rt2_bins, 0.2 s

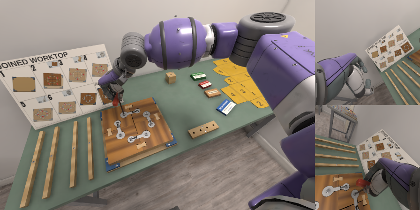R 508 2 164, 0 0 -100, 63 78 0, 12, tips 9 30 124, 21 55 125, 5 59 125, -12 62 123. L 396 401 408, 0 0 -100, -100 0 0, 12, tips 18 -28 106, 18 -66 108, 6 -43 74, -10 -40 65. Base. Head -22 49. Camera 140 -29 504, 61 -24 -76, -37 -93 0

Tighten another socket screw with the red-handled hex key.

0 129 129 128 128 128 109 255 128 128 128 128 129 128 128 128 128 128 128 128 128 128 128 128 128 128 222 128 128 128 128 128 128 128 128 128 128 128 128 128 128 128 128 128
